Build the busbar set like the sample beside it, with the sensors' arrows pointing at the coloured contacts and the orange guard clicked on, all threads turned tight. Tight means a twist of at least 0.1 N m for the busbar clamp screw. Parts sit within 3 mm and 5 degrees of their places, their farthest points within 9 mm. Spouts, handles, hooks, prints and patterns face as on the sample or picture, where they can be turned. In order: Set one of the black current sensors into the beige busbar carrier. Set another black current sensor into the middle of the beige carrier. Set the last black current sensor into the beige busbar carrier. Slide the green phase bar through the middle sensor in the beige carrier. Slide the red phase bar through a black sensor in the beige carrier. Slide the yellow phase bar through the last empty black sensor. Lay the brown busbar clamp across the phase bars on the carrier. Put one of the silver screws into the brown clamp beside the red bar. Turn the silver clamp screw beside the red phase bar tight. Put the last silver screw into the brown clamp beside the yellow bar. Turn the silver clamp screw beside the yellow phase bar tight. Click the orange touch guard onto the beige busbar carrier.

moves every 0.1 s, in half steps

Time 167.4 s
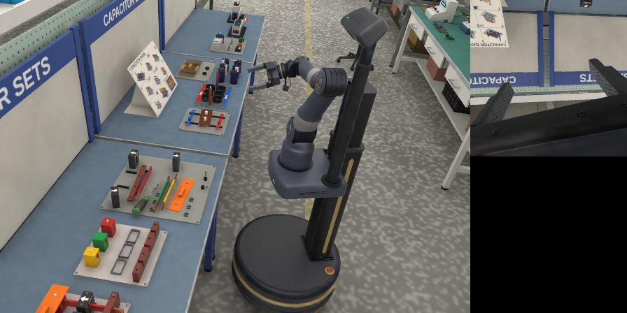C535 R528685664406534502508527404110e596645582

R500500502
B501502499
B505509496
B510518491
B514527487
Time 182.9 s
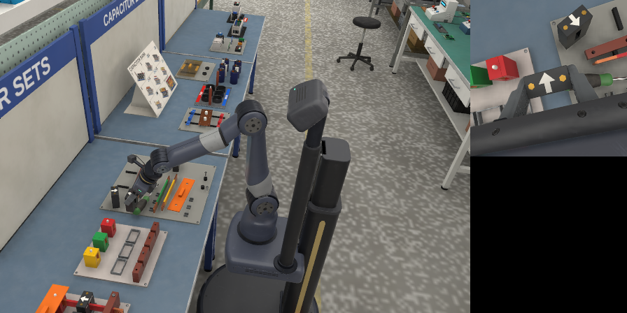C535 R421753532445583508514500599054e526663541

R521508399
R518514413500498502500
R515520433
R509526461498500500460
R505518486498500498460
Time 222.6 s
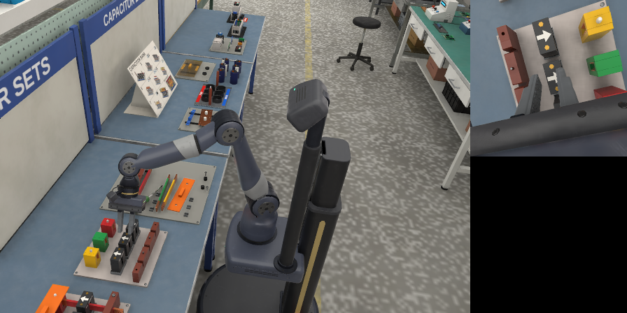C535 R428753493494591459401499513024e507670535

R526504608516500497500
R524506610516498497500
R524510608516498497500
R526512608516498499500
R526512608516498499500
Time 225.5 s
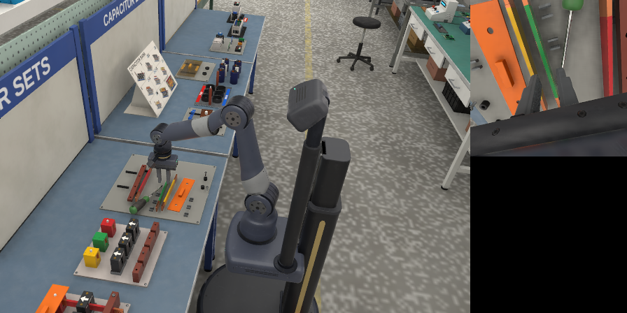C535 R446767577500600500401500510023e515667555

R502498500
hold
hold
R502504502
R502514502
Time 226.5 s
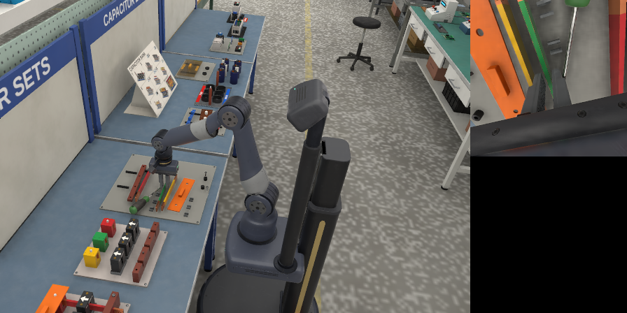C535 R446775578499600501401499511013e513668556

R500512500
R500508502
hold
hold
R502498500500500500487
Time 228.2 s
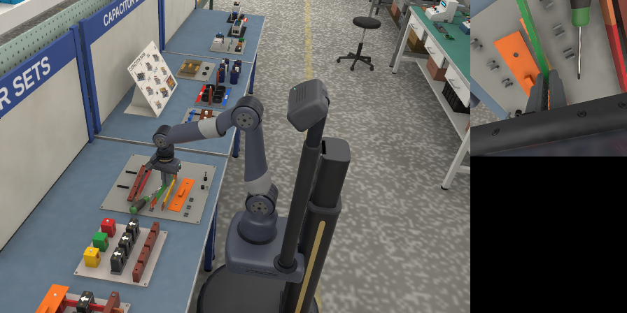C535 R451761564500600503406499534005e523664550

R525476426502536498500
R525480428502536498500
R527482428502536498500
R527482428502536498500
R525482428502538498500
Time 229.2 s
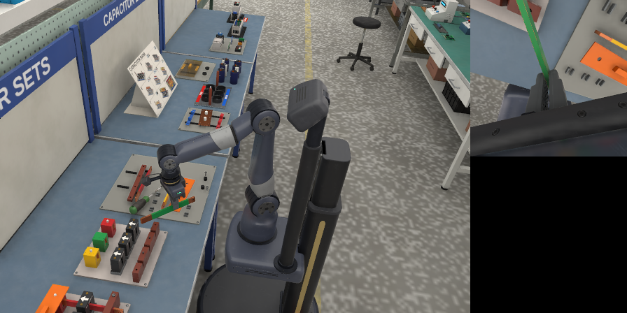C535 R465753524507600506449499586005e535662542

R525488426500536498500
R525490426500538498500
R523492428500538498500
R525492428500536498500
R525494428498536498500
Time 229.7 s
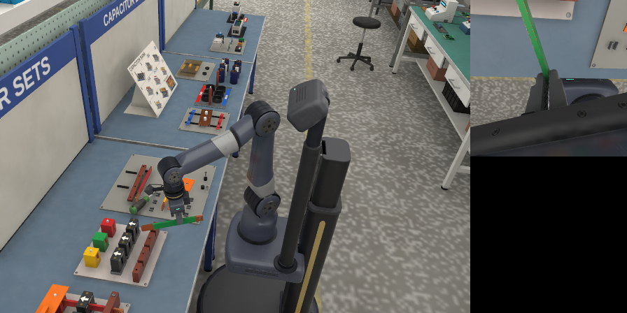C535 R472751503511599503482499598005e535662539

R525496426498538498500
R523500428498536498500
R521508435500532498500
R518514447500526498500
R510518471498516500500
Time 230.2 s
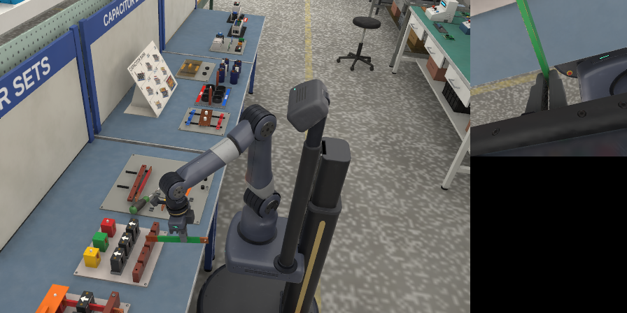C535 R478754486514599499511499599005e531663534

R505522488
R502514500
hold
hold
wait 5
R502496500498502496500
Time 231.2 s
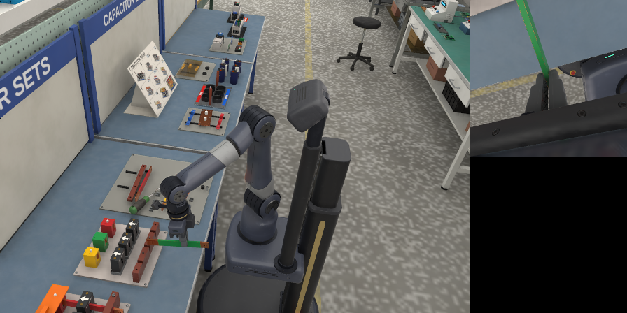C535 R478756485514599498512500599005e530663533

R500496498499504490500
R496498500499502490500
R492502503
R484504505500500498500
R473508506
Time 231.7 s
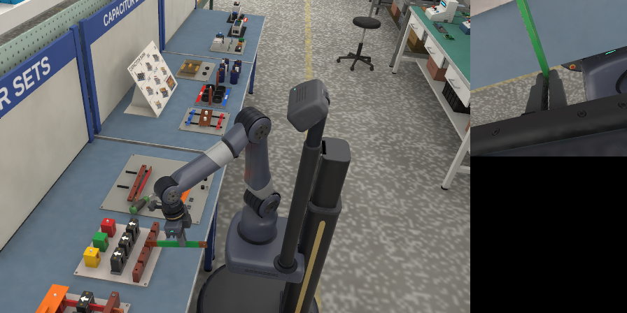C535 R476757485520598497514500599005e526664531

R468510506
R463510507
R461512507
R461514509500500504500
R463516509
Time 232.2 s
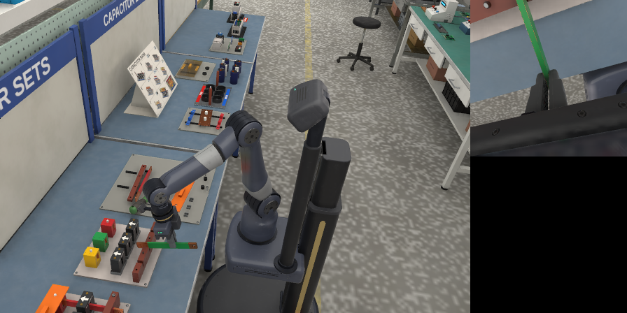C535 R468760486521598497514500599005e519666529

R463516507500502506500
R463516507501502510500
R465516508503500514500
R467516508503500516500
R469514508503500516500
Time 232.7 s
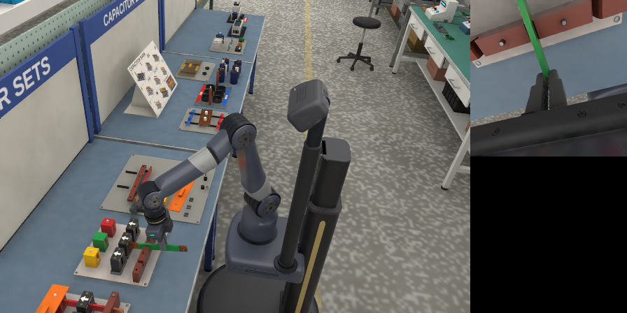C535 R459765487513599498514500599005e515668527

R469514508503500516500
R469512508503500516500
R469510508501502514500
R471508508501502512500
R479504507
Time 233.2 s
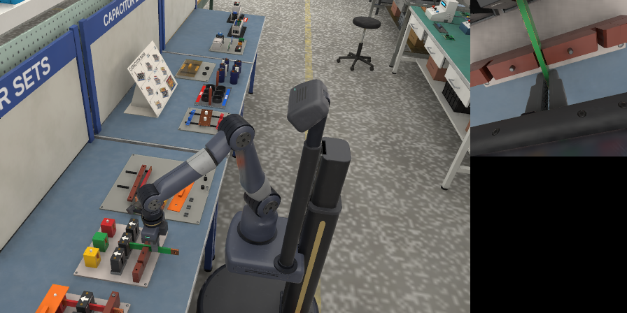C535 R452769488502600499514501599005e514669526

R490498505502500504500
hold
hold
R500498502500500500500
hold
hold
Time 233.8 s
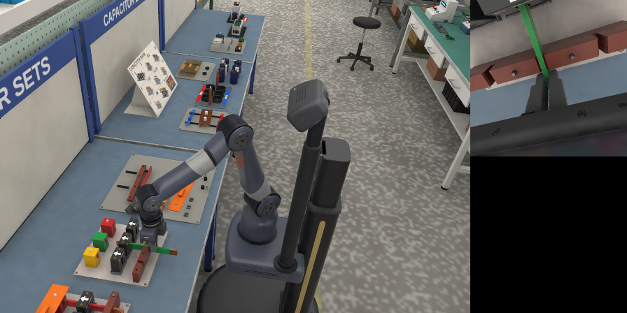C535 R451769488502600499514500599005e513669526

hold
R500496502
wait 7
R502498502500500500510
hold
hold
hold
hold
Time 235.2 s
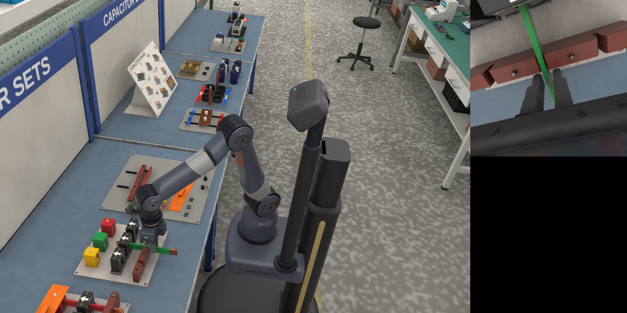C535 R451769488502600499514500599015e513669526

R510502501500500504500
R524502500
R540502497
R550504496
R552504496
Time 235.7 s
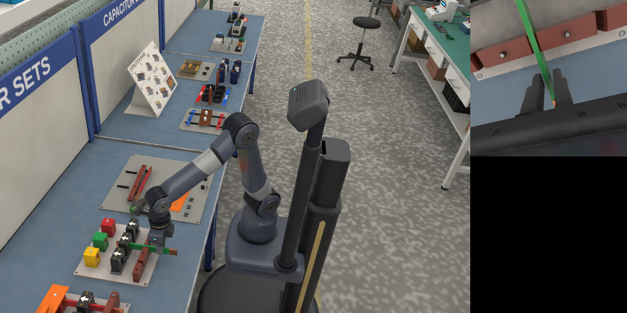C535 R459770487500600499514501599015e519667527

R548504496
R538502497
R528500496
R516500499
hold
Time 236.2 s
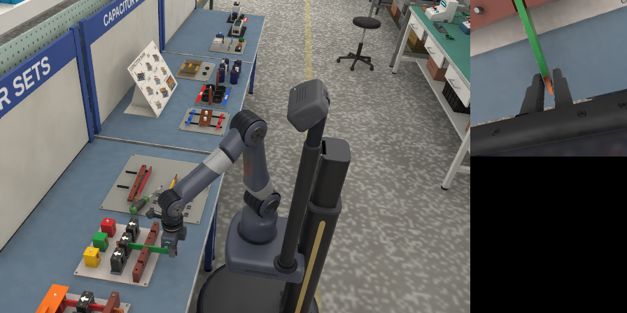C535 R468771486500600499514501599015e524665529

hold
R500500502500500500484
hold
hold
hold
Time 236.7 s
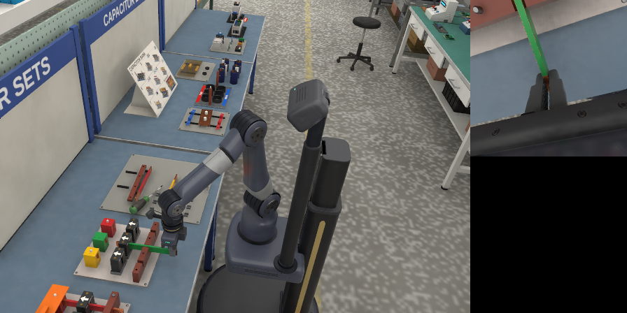C535 R468771486500600499513501599006e524665529

R500498502
R490498503
R476498504
R466500506
R463500507502502504500
R463502507
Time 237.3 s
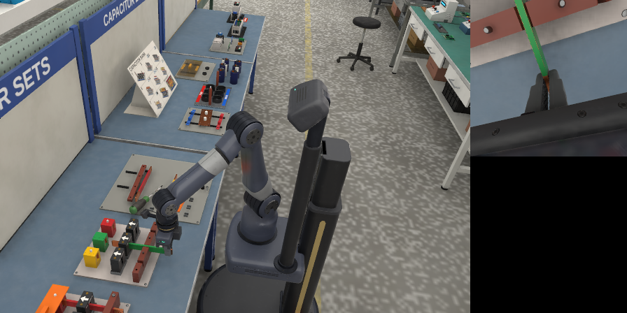C535 R463771487501600500514500599006e520666527

R463502507
R463502507500500504500
R463502507
R463502507
R463500507
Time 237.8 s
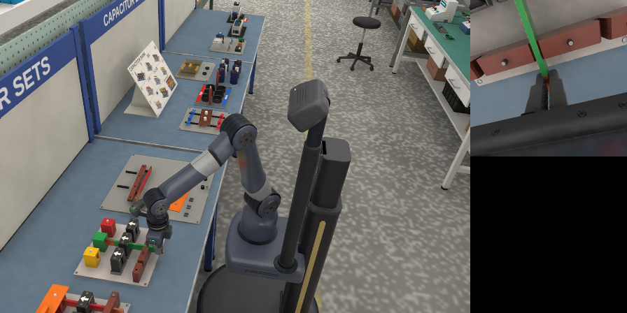C535 R454772488500600500513500599006e515668526

R469500508
R477500506
R484500505
hold
hold
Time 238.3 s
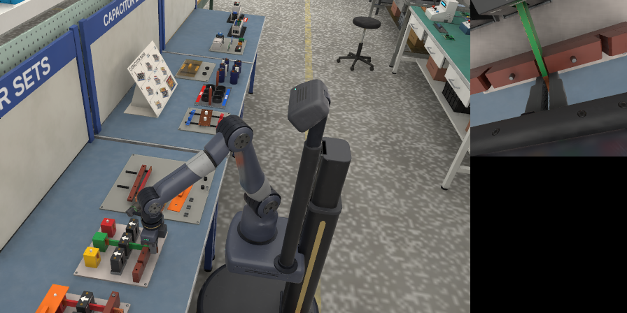C535 R451772488500600500513500599006e513669526

R494500504
R498500504500502502512
hold
R500500504
R502500500500500502500
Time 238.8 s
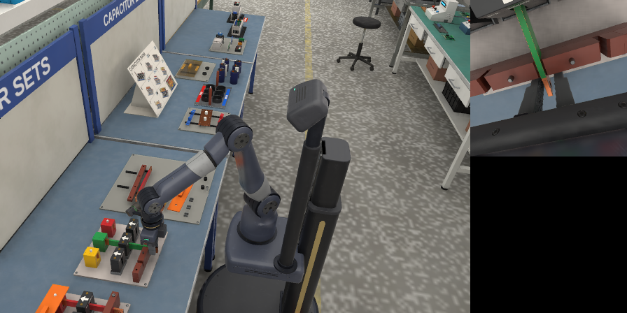C535 R451772489499600500514500599018e513669526

hold
R500498502
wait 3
R502482500
R500462504
R497446516500494502500
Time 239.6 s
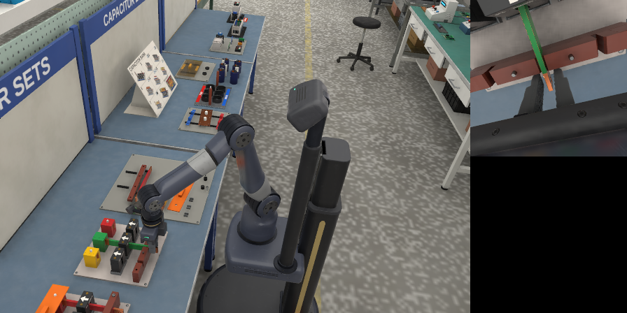C535 R451768489499600500514501599018e515668527

R494442532500486502506
R488454553500478502500
R483474571500470504500
R480490579500466506500
R480494581500466506500
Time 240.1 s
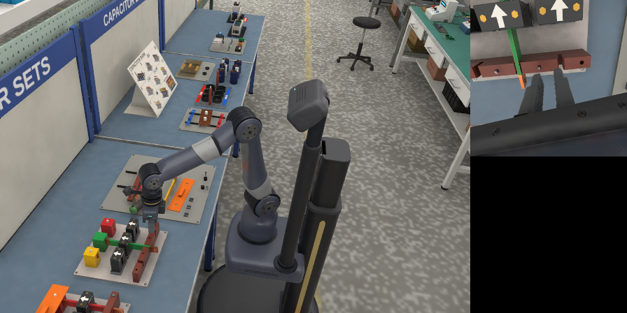C535 R447758504495600499491501600018e520665534

R480498579500466504500
R480500579500466504500
R480502579500466506500
R482502579498466506500
R482504577498466506500
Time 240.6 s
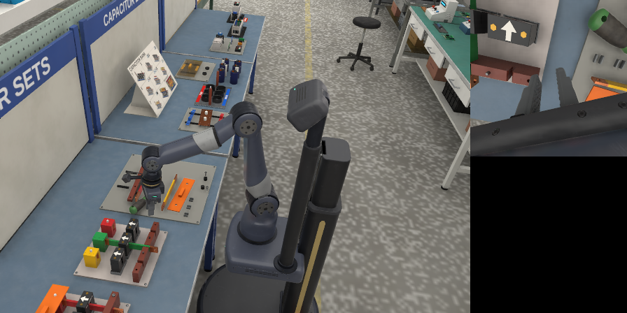C535 R441758525491600495460501592024e521664541

R480504577498466506500
R482504577498466504500
R482504577498466504500
R480506577498466504500
R481506575496466504500
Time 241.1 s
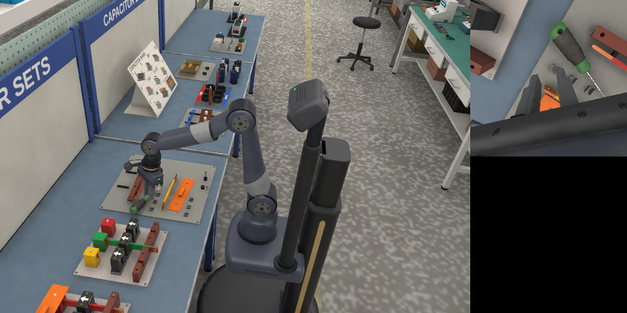C535 R435760546489599490433500574024e518665547

R482506577496464504500
R482506577496466506500
R482506577496466504500
R482506577496466504500
R482508577496466504500
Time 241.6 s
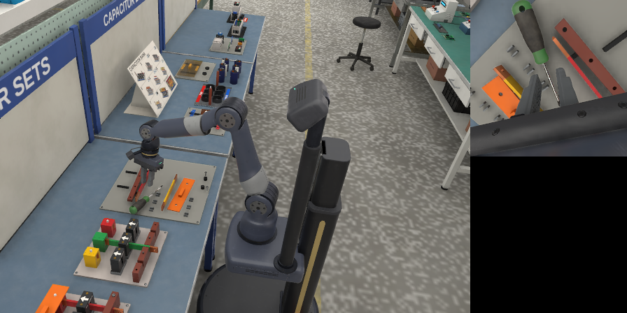C535 R430762568490598482413500549024e509669556

R482508577496466504500
R483508575496466502500
R485508575496466502500
R485510567496470502500
R488512555496476502500
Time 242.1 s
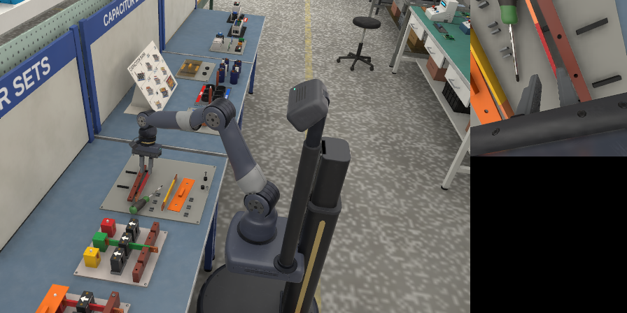C535 R425764588495597476402500519024e499677568

R494516534498486502500
R499520514500494500500
R500514504500498500500
hold
R502498500
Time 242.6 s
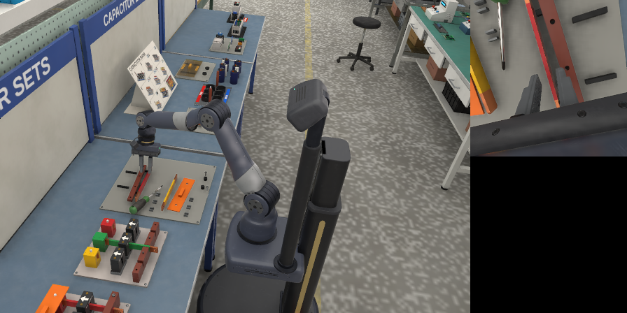C535 R424768593497597474401500512024e495681572

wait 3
R502498498
hold
R502498498
hold
hold
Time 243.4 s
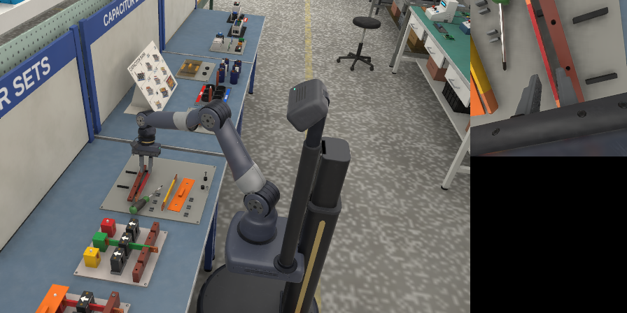C535 R424768592497597474401500512024e496680571

R500500500500500500491
R502504500
R504508498502500502500
R504510500
R504510500
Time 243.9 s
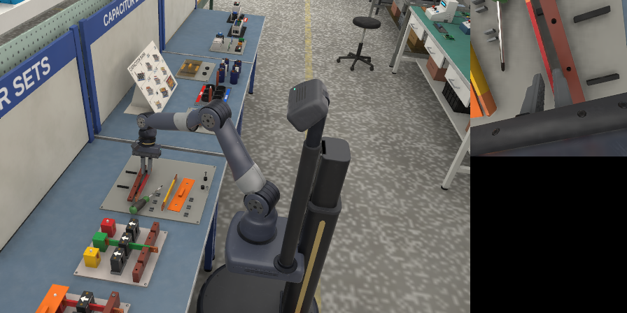C535 R424770593496597475401499512015e496680571

R502510500
R502510500
R502510500
R502510500
R500510500
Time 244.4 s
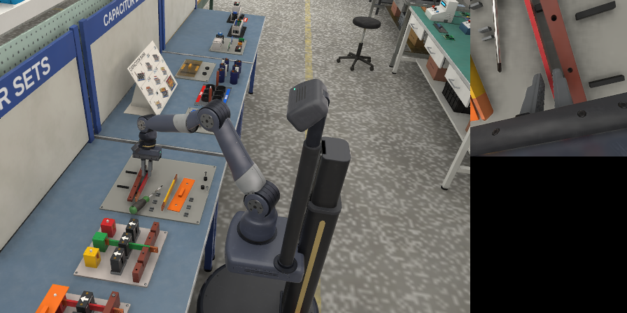C535 R425773593496597475401499512015e495681572

R500510500
R502510498
R502510498
R502510500
R502508500
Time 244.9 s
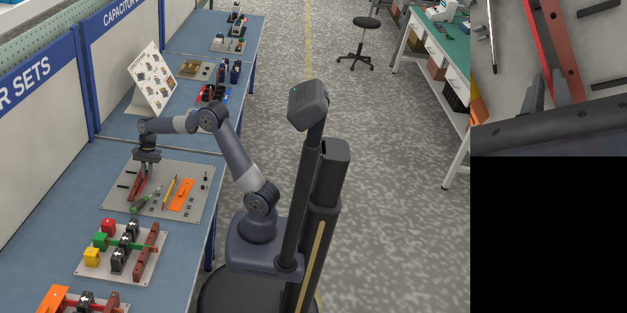C535 R424776593496597475401499512015e494682572

R502506500
hold
hold
hold
R500498500500500500485
R498500500
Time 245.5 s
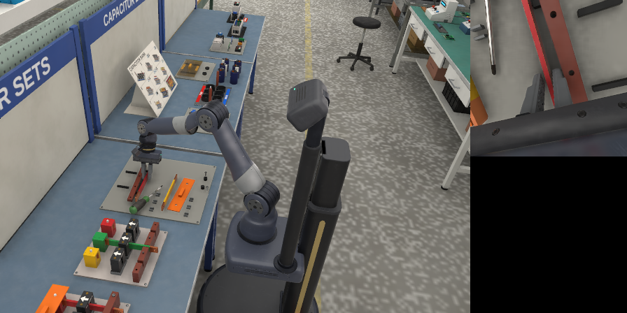C535 R424777593496597475401499512010e494682572

hold
hold
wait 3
R500484500
R502464498500502500500
R509442487500508500500
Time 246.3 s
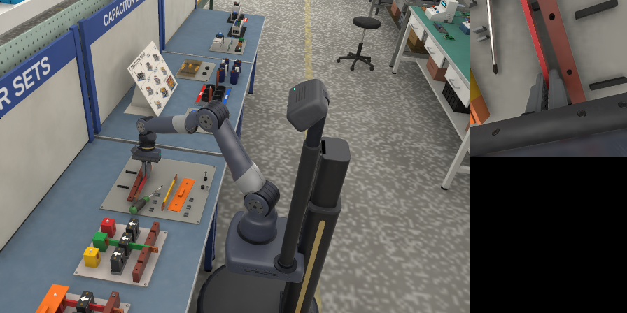C535 R424774592496597475401499513005e495682572

R518432473500514500500
R531440454502522500500
R541454439502528500500
R543464433502532500500
R545470431500534498500
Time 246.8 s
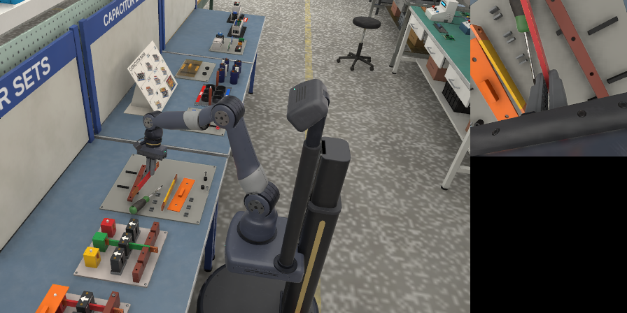C535 R432760579491597479406499535005e509670561

R545474433500532498500
R545476433502532498500
R545478431502534498500
R545480433500534498500
R545480433500534498500
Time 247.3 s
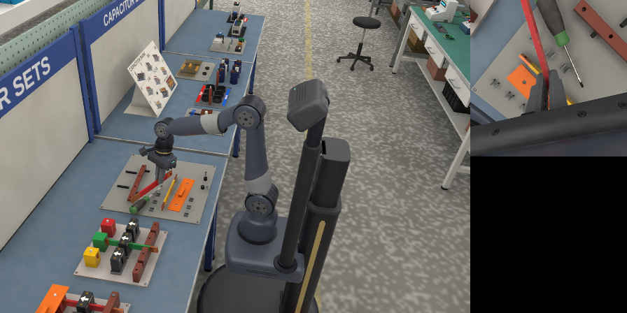C535 R445755560487598485422499563005e527663550

R545480433502534498500
R545480433502534498500
R545482433500534498500
R545482433500534498500
R545484433500534498500
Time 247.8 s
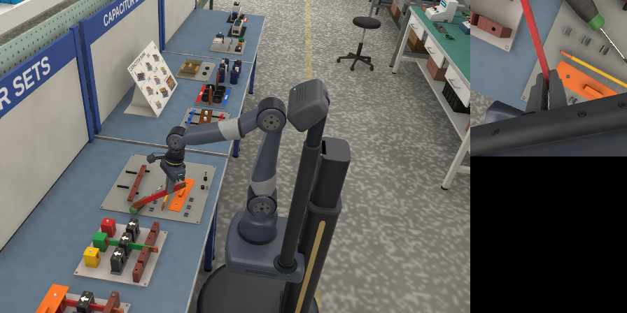C535 R457750542485598491447499585005e544661545

R545486435500534498500
R545486433500534498500
R543488433500534498500
R545492433500534498500
R545494433498534498500
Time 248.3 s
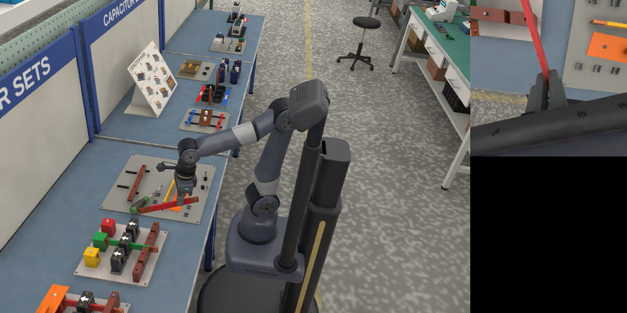C535 R469748523485599497476499597005e554661547

R545496433498534498500
R545504433498534498500
R543512435500534498500
R536524444500530498500
R527534458498522500500
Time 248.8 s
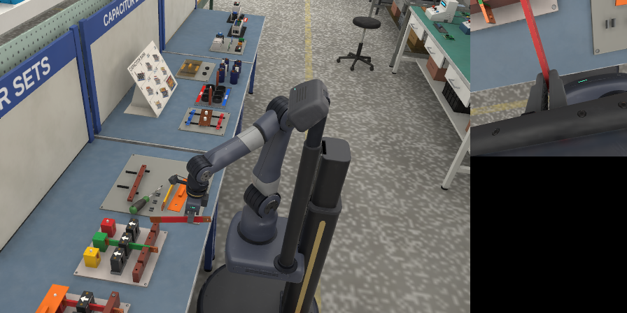C535 R481750505487599502507499600005e552661550

R516536475498512500500
R507530492
R500516500
R500504502
hold
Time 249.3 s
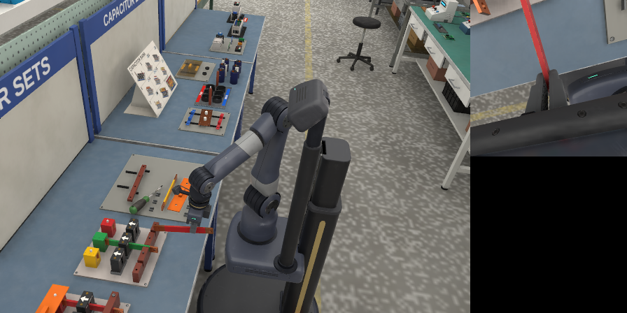C535 R483757502488599502513500599005e549661548

hold
R500496502
hold
hold
R498498504
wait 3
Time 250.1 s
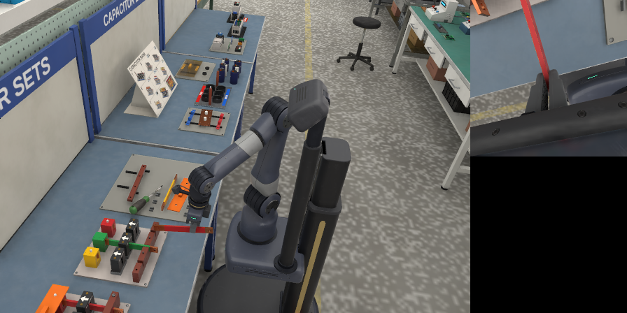C535 R483757502488599502513500599005e549661548

R500494500498502496500
R498492498497502492500
R496496500497502492500
R492500501498502494500
R482504505
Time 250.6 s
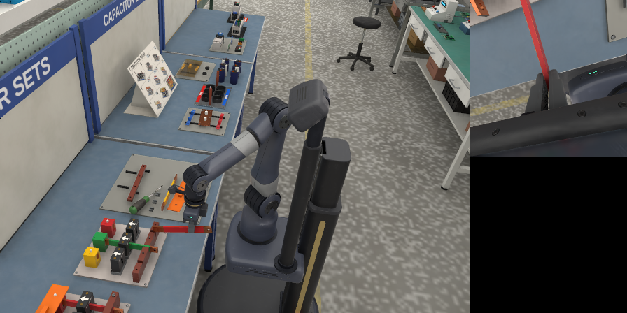C535 R481757502495600500514501599005e547661546

R473508506
R469510506
R463512507
R459514507
R459514507
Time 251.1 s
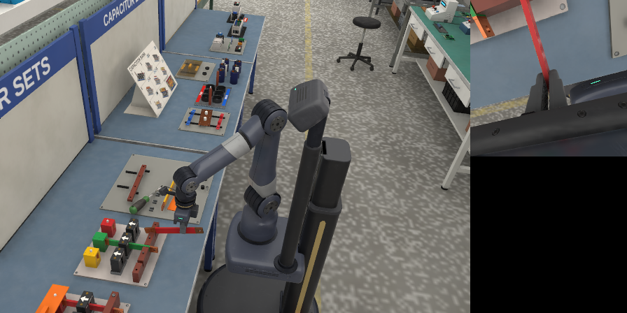C535 R473760503495600500514501599005e540661542

R459516507500500504500
R461516507502500506500
R463516507501500510500
R464518505501500514500
R464518505503500516500
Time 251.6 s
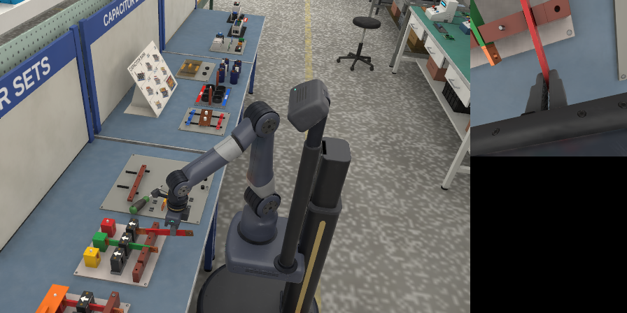C535 R465765504489599500514501599005e534662538

R461518507503502518500
R461516507503500518500
R461514507503500516500
R459510507501500514500
R461508507501500512500
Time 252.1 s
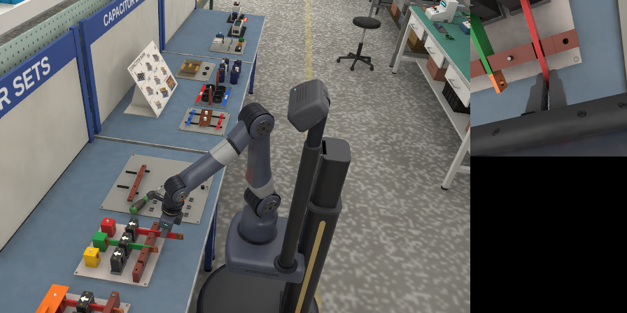C535 R456770505477597502513501599005e530663536

R473502506
hold
R494498504500502504500
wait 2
R500498502500500502500
hold
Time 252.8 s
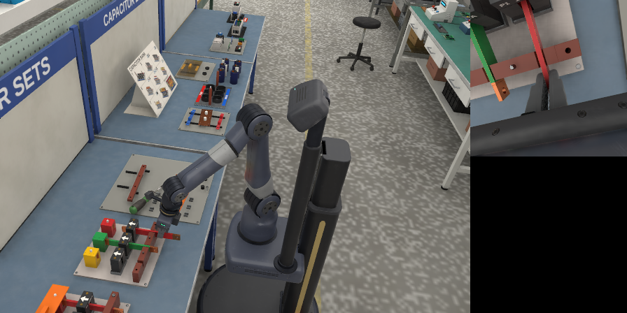C535 R454770506475597502514501599005e528663536

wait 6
R500498502500500502510
R500500502500500500500
hold
hold
R502498500
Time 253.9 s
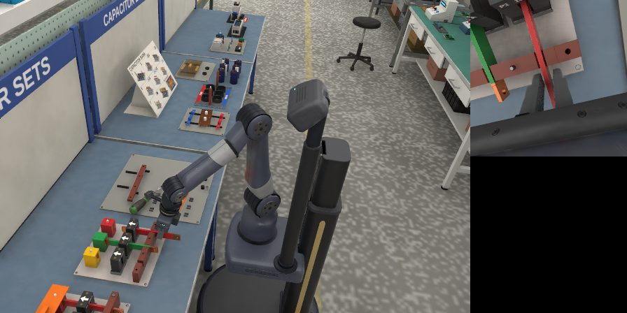C535 R453770506475597502514501599015e528663536

R512498499
R524498498500500502500
R540498497
R554498496
R555498494
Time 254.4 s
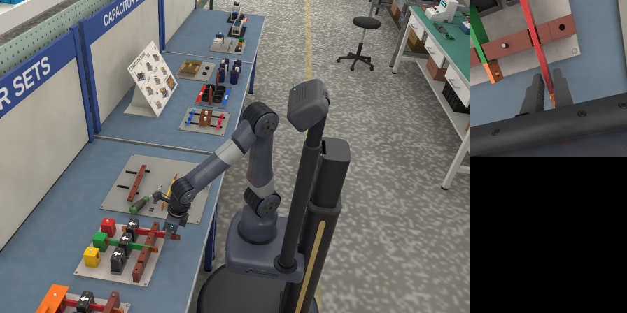C535 R462770505474597502514501599015e534662538

R544500495
R528500498500500498500
hold
hold
R500500500500500500484
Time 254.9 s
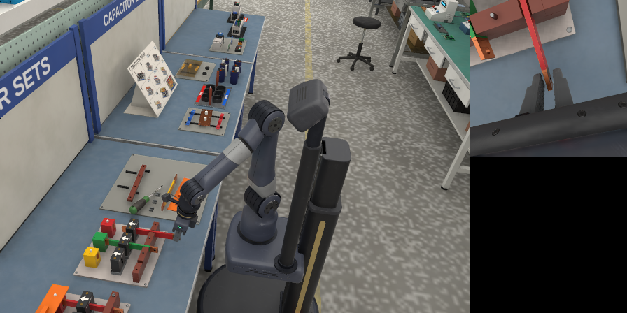C535 R468770504475597502514501599015e538661540

hold
hold
hold
hold
R494500504
R482500505
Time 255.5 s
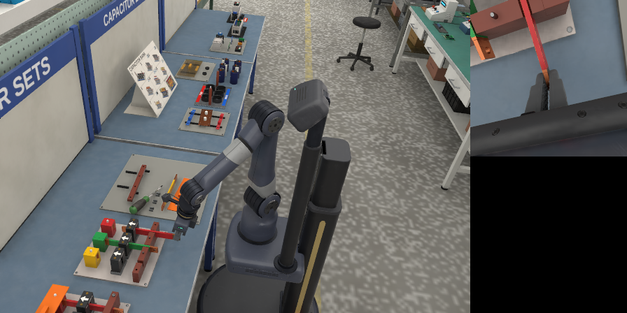C535 R468770504475597502514501599006e538661540

R469500506500500502500
R466502506500502504500
R466502506
R465502508502500504500
R463502507
